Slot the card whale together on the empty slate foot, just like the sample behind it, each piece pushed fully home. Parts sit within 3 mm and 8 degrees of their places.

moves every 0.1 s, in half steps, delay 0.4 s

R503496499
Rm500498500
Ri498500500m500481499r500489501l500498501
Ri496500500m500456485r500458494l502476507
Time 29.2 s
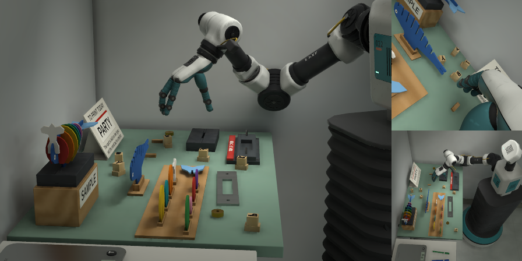C515 R490590656500600500405500470096t515488623i521606624m504606625r487607622l472604602e554589712

Ri495500500m502444462r502436467l506446496
Rm502457456r503447447l507438468
Ri498500500m502481467r502475452l504461454
Rm501495486l501487464
Rm500498493l501500485
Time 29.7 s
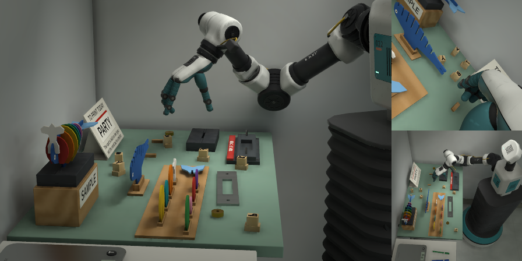C515 R490590656500600500405500470081t515488623i518606624m504563611r488565615l474579609e554589712

Rm500500495r500500498l501500497
Rl501500498 B499503500
B498510500
Rl500500498 B495521499
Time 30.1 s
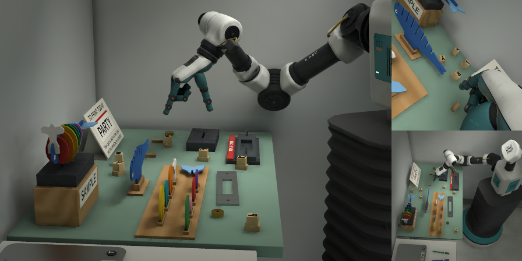C515 R491590656500600500405500470072t515488623i516605624m506544579r490540568l478539564e554589712

Rl500500498 B493532499
B490543499
B489550499
B487556498
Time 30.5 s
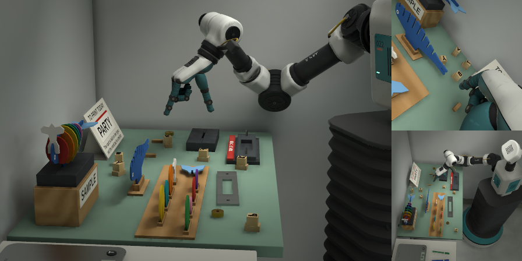C515 R492591654500600499405500470072t515488623i516605624m506544574r490540567l479539562e556589709

B487560498
B486563498
B486564499
B486563499
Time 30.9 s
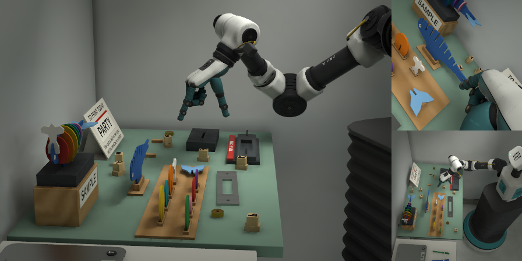C515 R502590638500600500405500470072t515488623i516605624m506544574r490540567l478539560e563589696

B487559498
B488553498
B489546499
B491538499
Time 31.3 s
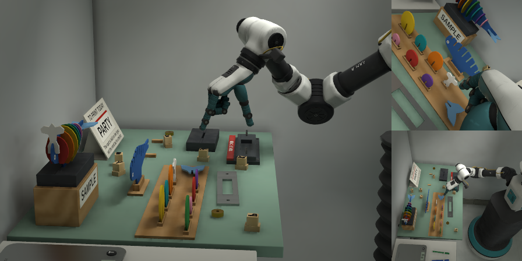C515 R517590613500600500404500471072t515488623i516605624m506544574r490540567l478539560e580589668

B494528499
B496517500
hold
hold
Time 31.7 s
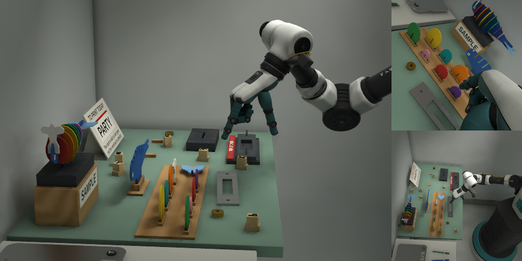C515 R526590597500600500404500471072t515488623i516605624m506544574r490540567l478539560e589589655

hold
hold
hold
hold
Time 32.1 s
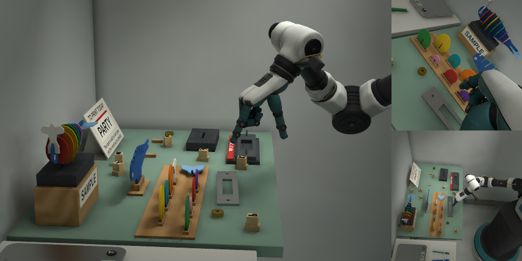C515 R529590591500600500404500471072t515488623i516605624m506544574r490540567l478539560e593589647

hold
hold
hold
hold
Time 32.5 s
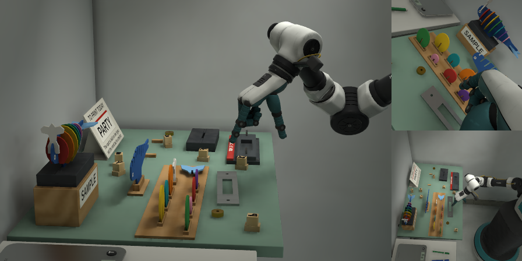C515 R529590592500600500404500471072t515488623i516605624m506544574r490540567l478539560e593589647

R502496494497500501500
R500496489494502500500
R496496486487504500500
R494496481482506498500
R493494478475508498500
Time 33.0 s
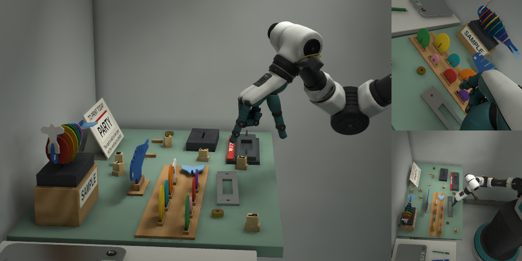C515 R529590592500600500404500471072t515488623i516605624m506544574r490540567l478539560e593589647

R490492473469510498500
R487492470465514496500
R486490468460516494500
R483484464454518492500
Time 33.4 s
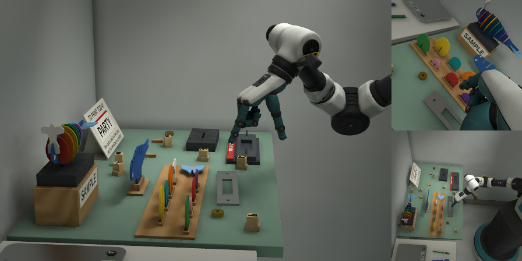C515 R528590589501600491403498474072t515488623i516605624m506544574r490540567l478539560e593589647

R480478466448520492500
R478472465441524488500
R474468470435526486500
R469462474430528482500
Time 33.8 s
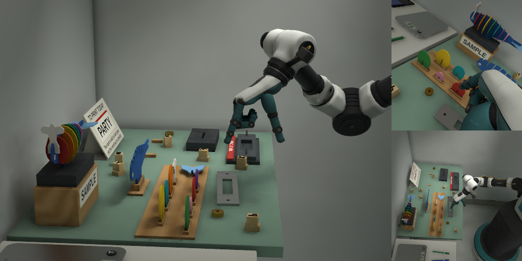C515 R525589583502595470402496482072t515488623i516605624m506544574r490540567l478539560e594590648

R464456483425532478500
R460452494420534474500
R452448509414536472500
R445446525411538469500
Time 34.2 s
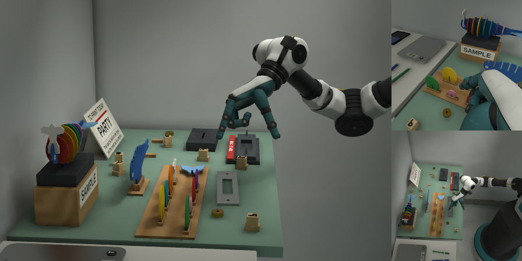C515 R521584576502577437400501498072t515488623i516605624m506544574r490540567l478539560e596591649

R438446544406540467500
R433450565402542466500
R429458588398546464500
R428468610396546464500
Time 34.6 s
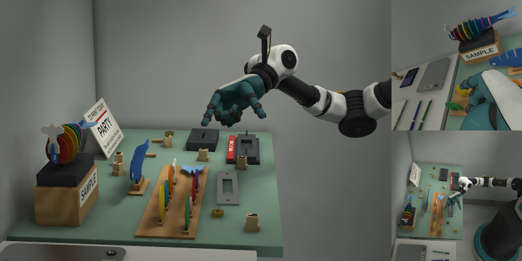C515 R512574573494535407403521514072t515488623i516605624m506544574r490540567l478539560e598592650

R431482631394548465500
R435498651390550468500
R443514669387552471500
R456532682390554476500
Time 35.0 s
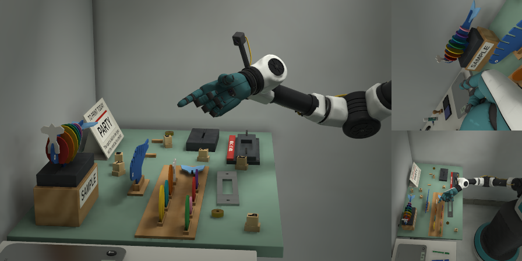C515 R496561588464470412419558514072t515488623i516605624m506544574r490540567l478539560e602593652

R469540691390556483500
R485526688390554493500
R500498676392552507500
R511472656397548515500
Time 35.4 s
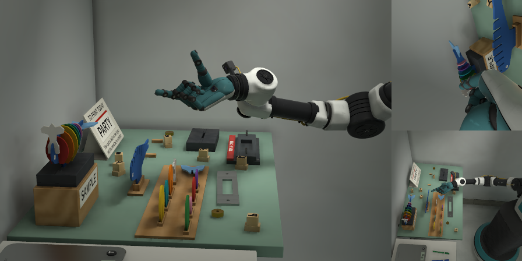C515 R482561620432435466435575487072t515488623i516605624m506544574r490540567l478539560e605594654

R518464638402546519500
R520474624405542518500
R524492608409540517500
R528508595413538514500
